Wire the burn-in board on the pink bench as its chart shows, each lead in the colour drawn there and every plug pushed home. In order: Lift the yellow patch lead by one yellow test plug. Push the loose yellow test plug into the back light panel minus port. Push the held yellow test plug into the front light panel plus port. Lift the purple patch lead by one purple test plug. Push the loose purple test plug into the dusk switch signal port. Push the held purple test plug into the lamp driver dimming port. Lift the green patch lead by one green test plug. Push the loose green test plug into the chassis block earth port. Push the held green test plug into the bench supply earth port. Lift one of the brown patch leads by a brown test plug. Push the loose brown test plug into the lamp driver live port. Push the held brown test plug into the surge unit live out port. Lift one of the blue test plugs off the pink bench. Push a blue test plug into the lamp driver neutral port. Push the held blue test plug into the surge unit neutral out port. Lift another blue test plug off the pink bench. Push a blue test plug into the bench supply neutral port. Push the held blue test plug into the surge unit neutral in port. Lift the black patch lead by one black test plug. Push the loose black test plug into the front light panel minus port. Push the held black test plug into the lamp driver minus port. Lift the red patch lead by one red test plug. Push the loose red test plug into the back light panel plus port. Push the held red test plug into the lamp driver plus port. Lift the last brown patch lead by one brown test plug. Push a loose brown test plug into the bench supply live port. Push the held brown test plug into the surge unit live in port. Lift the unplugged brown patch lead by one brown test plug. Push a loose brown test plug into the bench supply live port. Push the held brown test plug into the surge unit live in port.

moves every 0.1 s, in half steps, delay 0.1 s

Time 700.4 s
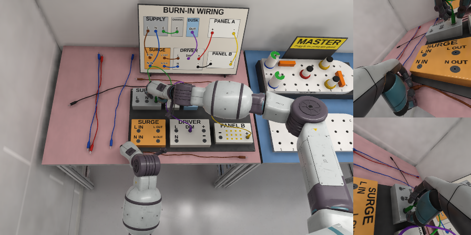C565 R500780402499598522419487557024t522536653i534580655m509580655e629703344 L475801335500600500573500432000t524456633i528430635m509444579e486792211

R502490505479498505500i500498500m500499500
R503484510476498508500t500509498i500495499m500495499
R502488505476498506500t500502500i500498500m500498500
R502492505485498505500t500505499i500497499m500497499
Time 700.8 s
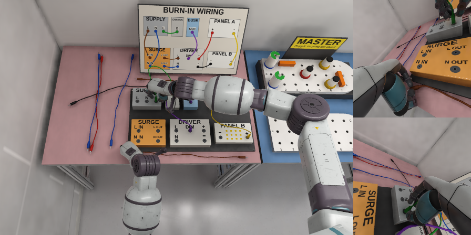C565 R501779402496599511418491557018t522539653i534577655m509578654e629700345 L475801335500600500573500432000t524456633i528430635m509444579e486792211

R499496502t499498501i500501501m500500501 Lt502495498i501505497
Ri500501500 Lt501496499i500504498
Rt500499500i500499500m500499500 Li500505498
Rt500504500i500495500m500495500 Lt501494498i501506497
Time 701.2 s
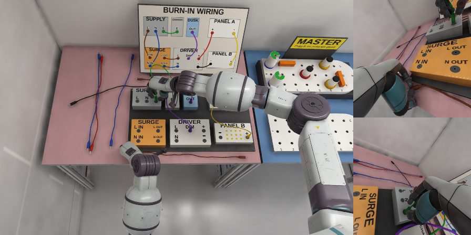C565 R501778403494600504418492557016t521541653i534577655m509577655e629699345 L475801335500600500573500432000t525456633i527430635m509444579e486792211

Rt500505500m500494500 Lt502496498i501504498
Ri500495500m500495500
Rt500504500i500494500m500494500 Lt501496498
Rt500504500i500494500m500494500
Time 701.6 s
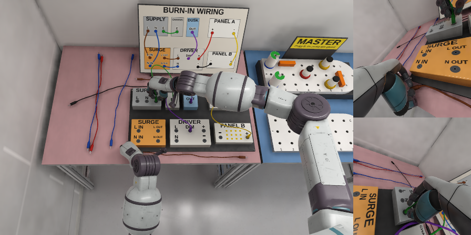C565 R501778403494600504418492557006t521545653i534571655m509571655e629699345 L475801335500600500573500432000t525456633i527430635m509444579e486792211

Rt500504500i500494500m500494500 Lt501495498i501505497
Rt500499500i500497500m500494500
Rt500504499i499496499m500497499 Lt501496499i501504498
Rt501515495i498491496m499494496
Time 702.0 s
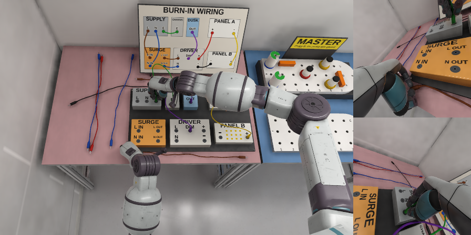C565 R501778403494600504418492557000t521547654i534566656m509564655e629699345 L475801335500600500573500432000t525456633i527430635m509444579e486792211

Rt503524491i497488495m499491494 Lt501495498
Rt503525490i497487494m499491494 Lt501494497i500506497
Ri497488495m499491495 Lt501493497i501507496
Lt501496498i501504497
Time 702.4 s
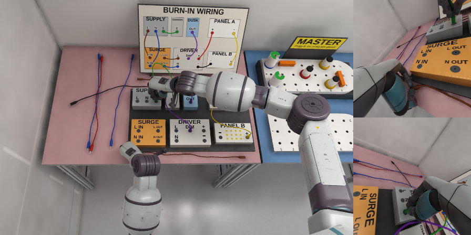C565 R501778402494600504418492557000t521550652i534563654m509561653e629700345 L475801335500600500573500432000t525456633i527430635m509444579e486792211

hold
hold
Ri497492497
hold
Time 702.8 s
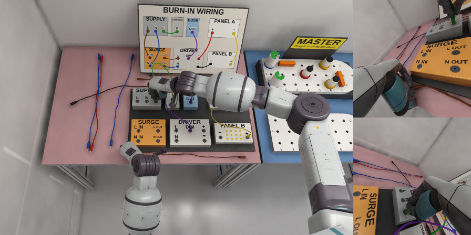C565 R501778402494600504418492557000t521551652i534560653m510561653e629700345 L475801335500600500573500432000t525456633i528430635m509444579e486792211

hold
R501502503
R501504503
R501506503
R500510504
R499514504
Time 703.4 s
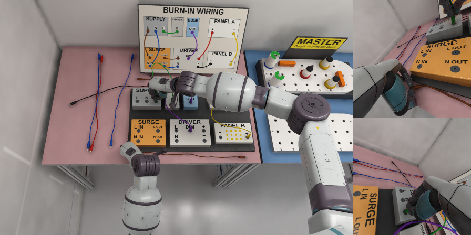C565 R501778402493600504418492557000t521551652i533560653m510561653e629700345 L475801335500600500573500432000t525456633i528430635m509444579e486792211

R501518503 Li500504498
R501522503
R500526504t503519493i498494497m498493496
R500528504499500497500t502514495i498497498m498495497e493504502
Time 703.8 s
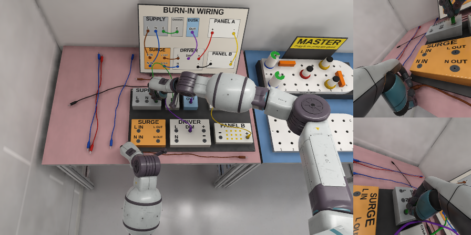C565 R500779402493600504418492557000t521551652i533559653m510561653e629700345 L475801334500600500573500432000t525456633i527430635m509444579e486792210

R502532505t502510497i499500499m499496498
R500532506t502504499i501504502m500498500
Rt502503500
Rt503502500i501505502m500500501
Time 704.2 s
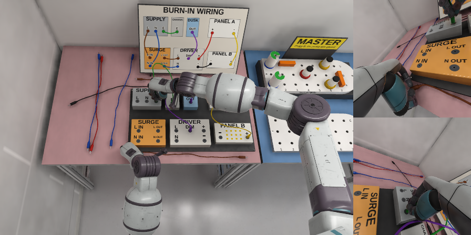C565 R501779402493600504418492557000t519552652i532556652m509561653e629700345 L475801334500600500573500432000t525456633i527430635m509444579e486792210

R500526506t502497500i502510503m500506501
R502522507t502490501i502517504m501514502
R502518507t501486501i502522504m501519502
R499514508i502519504m501519503
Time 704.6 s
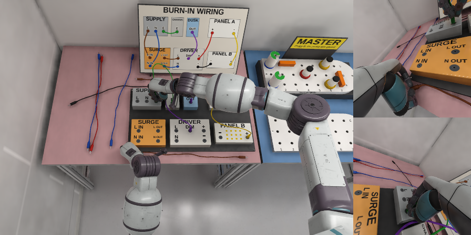C565 R501780401494600504418493557000t520544653i532558650m508564651e629700345 L475801334500600500573500432000t525456633i527430635m509444579e486793210

R498510512i501519504m501518504
R498508512503500499500i502522505m500510502
R500506511508502496500i502527506m500501500
R499504502512502496500i501517503m500497500
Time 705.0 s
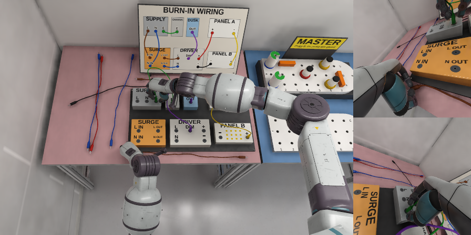C565 R501781402494600505418493557025t521536654i533578654m509584655e629700345 L474801335500600500573500432000t525456633i527430635m509444579e486793211

R498494495514502497500i500501501 Li501505498
R500494496514502497500i500494500 Lt501495498i501506497
Ri500493499 Lt501494498
Ri500496499 Lt501496499i501504498
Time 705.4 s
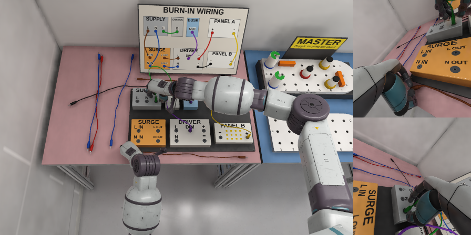C565 R501780402497599514419489557026t521536654i533583655m509581655e629701345 L475800335500600500573500432000t525456633i527430635m509444579e486793211

hold
hold
hold
hold
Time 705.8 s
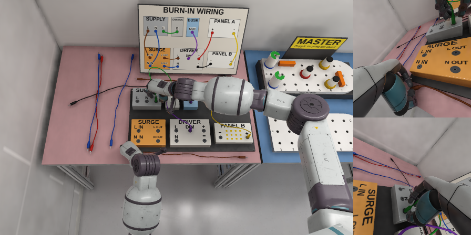C565 R501780403497599514419489557025t521536654i533580654m509581655e629701345 L475800335500600500573500432000t525456634i527430635m509444579e486793211

hold
hold
L500502500
hold
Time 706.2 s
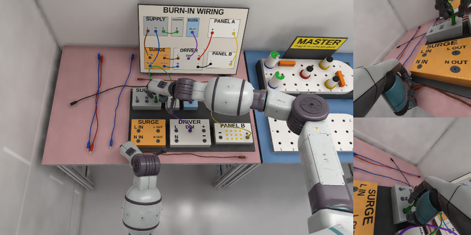C565 R501780403497599514419489557025t521536654i533580654m509581655e629701345 L475801335500600500573500432000t525456634i527430635m509444579e486793211

hold
hold
hold
R500498500493500502500t500504500i500498500m500496500
R501496503488498504500t501504499i500499500m500498499e499486504
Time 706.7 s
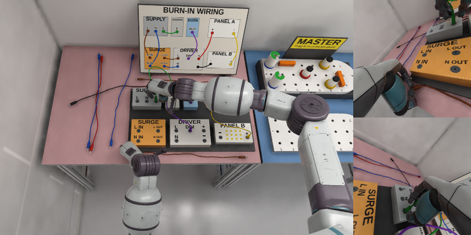C565 R501780403497599514419489557025t521536654i533580654m509581655e629701345 L475801335500600500573500432000t525456634i527430635m509444579e486793211

R500492504486498503500t501510497i500496499m500495498
R501494503486498503500t500501500i500498500m500499500
Rt500503500m500498500
Rt501507498i499497499m499496499
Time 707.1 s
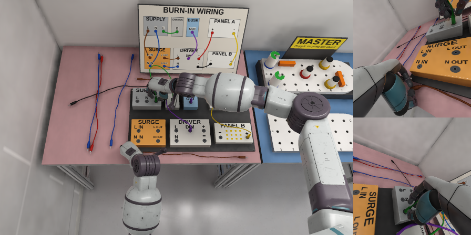C565 R501779402495600505418492557013t522543652i533577654m509576654e629698346 L475801335500600500573500432000t525456634i527430635m509444579e486793211

Rt500499500i500499500m500499500
Rt499497501
Rt499498502i501498501m500497501
Rt500502501i500496501
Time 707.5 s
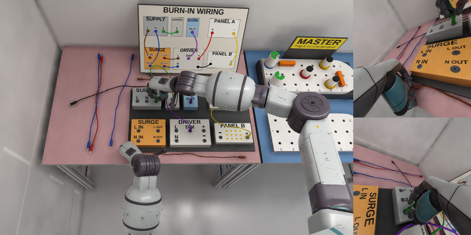C565 R501779403494600504418493557012t522543652i533576654m509575654e629698346 L475801335500600500573500432000t525456634i527430635m509444579e486793211

Rt500504500i500495500m500495500
Rt500505500i500494500m500495500
Rt500504500i500494500m500495500
Rt500504500i500494500m500495500
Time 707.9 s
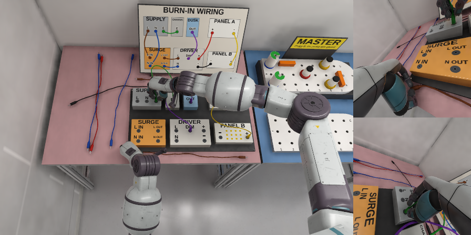C565 R501779403494600504418493557004t522546653i534571655m509570655e629698346 L475801335500600500573500432000t525456634i527430635m509444579e486793211

Rt500499500i500495500m500495500
Ri500499499m500495500
Rt500502500i499496499m500499500
Rt501513496i498493497m500497497
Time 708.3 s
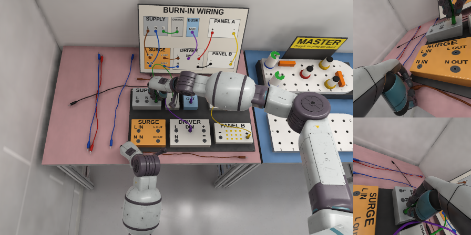C565 R501778403494600504418493557000t521546654i534566656m509563655e629698346 L475801335500600500573500432000t525456634i527430635m509444579e486793211

Rt502518494i498490496m499495496
Rt502515495i498491497
Rt502515495
Ri497492497 Lt500496498
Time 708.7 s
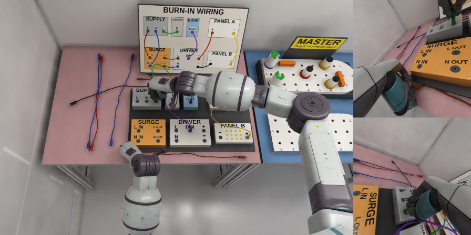C565 R501779402494600504418493557000t520550653i534564655m508562653e629698346 L475801335500600500573500432000t525456634i527430635m509444579e486793211

Rt503516495i497491497m500495498
Rt503517494
Ri498490496
Rt503519493m499493497
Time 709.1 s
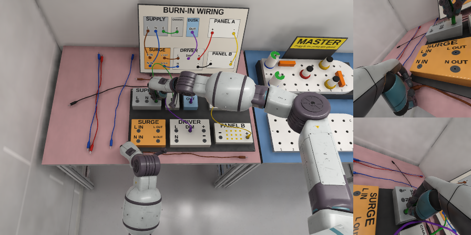C565 R501779402494600504418493557000t520550653i534563655m509562653e629698346 L475801335500600500573500432000t524456633i527430635m509444579e486793211

Rt503520493i497490496
Rt503521492i497491496m499493496
Ri497490496m499492496
R500502504t504522492
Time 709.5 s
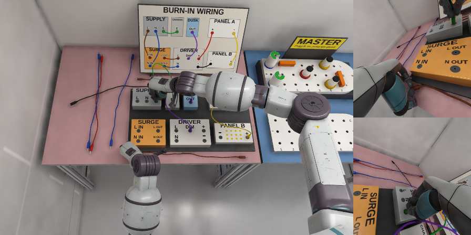C565 R501779402494600504418493557000t520551653i534561654m509561653e629698346 L475801335500600500573500432000t524456633i527430635m509444579e486793211

R500504504t504523491i497490496
R499506504t504524490m499491495
R499510504t504524490i497491496m499490495
R500512504i497491496
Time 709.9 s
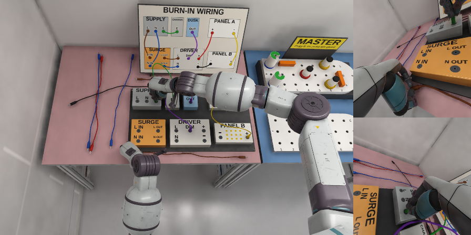C565 R501779402494600504418493557000t520552653i533559653m509562653e629698346 L475801335500600500573500432000t524456633i527430635m509444579e486793211

R500518504t504524490
R500522504t504522491i497493497m499491495
R500526504t503517494i498497499m499493497
R500530506t503512496i499499500m499495498
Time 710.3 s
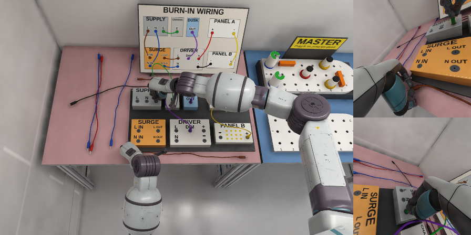C565 R501779402493600504418492557000t520552652i532556652m509562654e629699345 L475800334500600500573500432000t524456633i527430635m509444579e486792211

R500534506t503507498i500501501m500498499
R499536508t504504499i501503501m500499500
hold
R499532508t504507498i502506502
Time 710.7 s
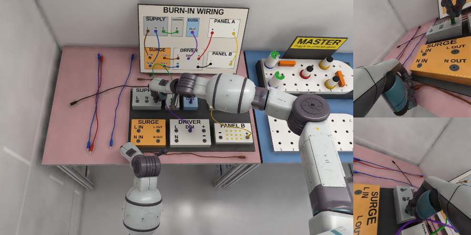C565 R501781401494600504418492557000t517549653i532554652m508560653e629700345 L475801334500600500573500432000t524456633i527430635m509444579e486793210

R497518509t505505499i501503501m501503501
R498504510t505497500i504516504m501510501 Lt501495498i501505497
R498500510t504489500i504522504m501516501 Lt501496499i501504498
R496498511t504487500i503521502m500514501
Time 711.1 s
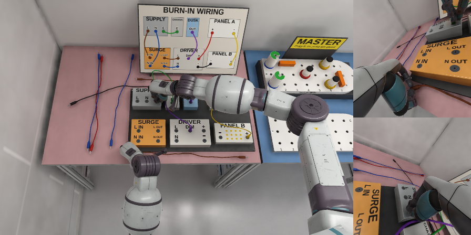C565 R501783401494600504418493557000t517547653i532554652m509564653e629701345 L475801334500600500573500432000t524456633i528430635m509444579e486793211

R495498513i503530503m500514501 Lt501496498
R493498514i503528504m500513501
R497502514503502499500t501499500i502527505m500510500
R499504504508502496500i500511501m500501500
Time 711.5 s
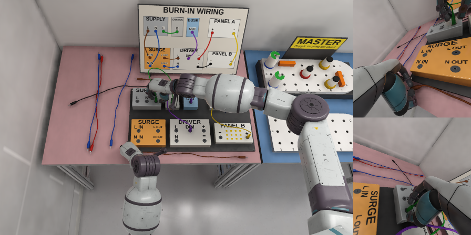C565 R500782403494600505418492557025t521536653i534580653m509583654e629700345 L474800335500600500573500432000t525456633i528430635m509444579e486793211

R501498496512502496500i500500501m500497500e502494501
R500494494514502497500i500496501 Lt500495498i500505497
R500496496511502498500i500495501 Lt500496499i500504498
Rm500499500
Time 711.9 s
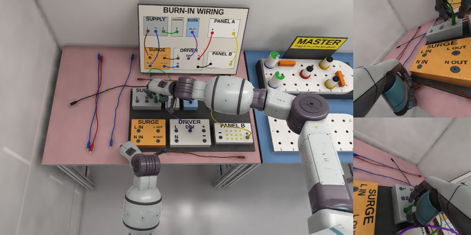C565 R501781403496599513419490557026t521536653i534582654m509581654e629700345 L475800335500600500573500432000t525456633i527430635m509444579e486793211

R500502500503500499500
hold
R500502500
hold
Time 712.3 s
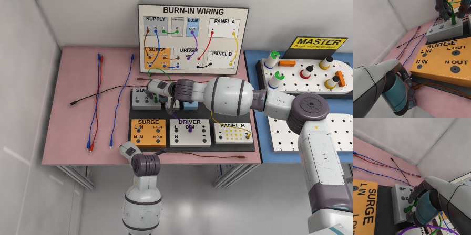C565 R501781403497599515419489557025t521536653i534581655m509581654e629700345 L475801335500600500573500432000t525456633i527430635m509444579e486793211

R500502500
hold
Rt500499500i500499500m500501500
R500498500496500500500t500502500i500496500m500497500
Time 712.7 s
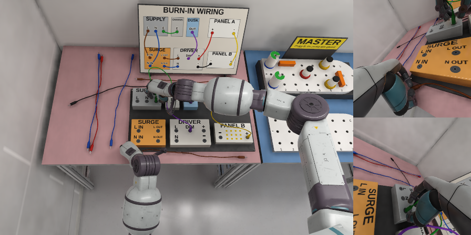C565 R501781403497599515419489557025t521536653i534581655m509581654e629700345 L475801335500600500573500432000t525456633i527430635m509444579e486793211

R501494503489498502500i500498500m500499500
R501490503486498503500t501511498i499495499m500495499
R501490503485498505500t500501500i500499499m500498500
R499492502490500505500t500502500i500497500
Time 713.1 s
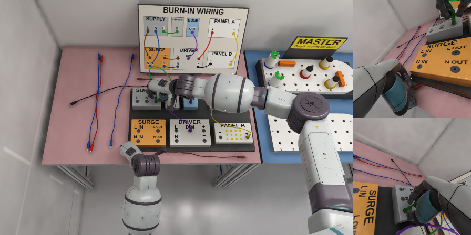C565 R501780402495600508418492557015t522542652i533576654m509578654e629699346 L475801335500600500573500432000t525456633i527430635m509444579e486793211

R501494503495500502500t500508498i499494499m500496499
R500498500498500499500t500499500i500501500m501500500
Rt499496501i500501500
Rt499497502i501499501m500499501
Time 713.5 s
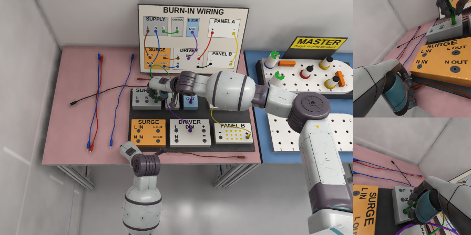C565 R501779403494600504418493557011t522543652i533574654m509576654e629698346 L475801335500600500573500432000t525456633i527430635m509444579e486793211

Rt500502501m500496501
Rt500504500i500496500
Rt500505500i500495500m500495500
Rt500505500i500495500m500494500
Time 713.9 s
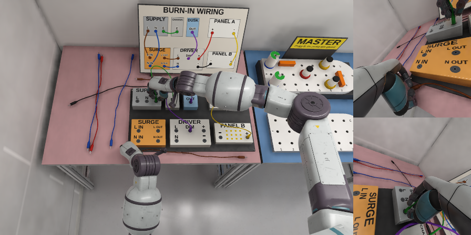C565 R501779403494600504418493557008t521544653i534571655m509573655e629698346 L475801335500600500573500432000t525456633i527430635m509444579e486793211

Rt500504500i500495500m500494500
Rt500504500i500494500m500494500
Rt500499500i499500500m500494500
R500502500t500499500m500494500
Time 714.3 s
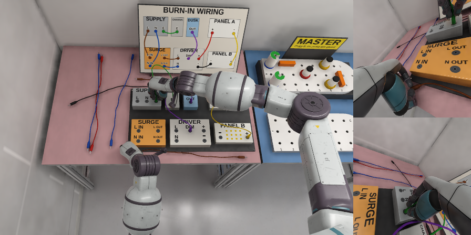C565 R501779403494600504418493557000t521547654i535566656m509565655e629698346 L475801335500600500573500432000t525456633i527430635m509444579e486793211

Rt501511496i498492497m499495497
Rt502522493i498487496m498493495
Rt502519494m499495496
Rt503518494
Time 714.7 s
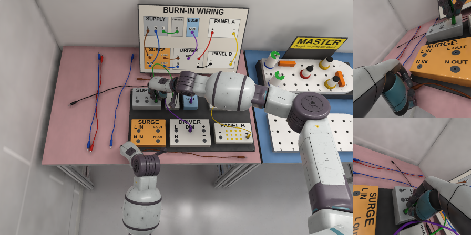C565 R501779402494600504418493557000t520550653i534565655m508561653e629698346 L475801335500600500573500432000t525456633i527430635m509444579e486793211

Rt503518494i497490496m500494497
Rt503519493i497489496
Rt503520492m499493496
Rt503521492i496488496m498492496
Rt503522491i496489495
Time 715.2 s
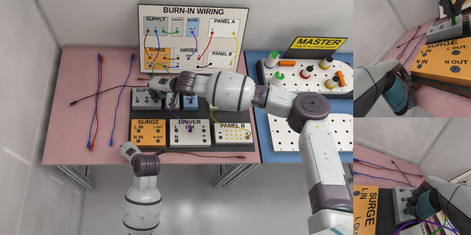C565 R501779402494600504418493557000t521550653i535563655m509562654e629698346 L475801335500600500573500432000t525456633i527430635m509444579e486793211

Rt504523491i496488495m499491495
hold
Rt504524491m499490495
R499502504t504524490
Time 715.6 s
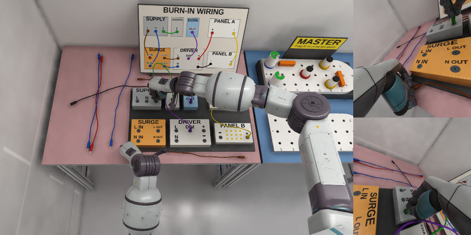C565 R501779402494600504418493557000t520551653i533560654m509561653e629698346 L475801335500600500573500432000t525456633i527430635m509444579e486793211

R499504504i497490496e497494501
R500506504t504524490
R500508504
R500514504
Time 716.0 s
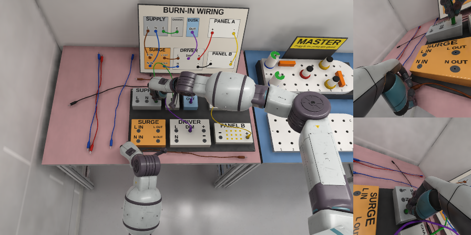C565 R501779402494600504418493557000t520552652i533558653m507561654e628697346 L475801335500600500573500432000t525456633i527430635m509444579e486793211

R500518504i497492496
R500524504 Lt500497499i501505497
R500528506t504519493i498496498m500492496
R500532506t504514495i499499500m501494497
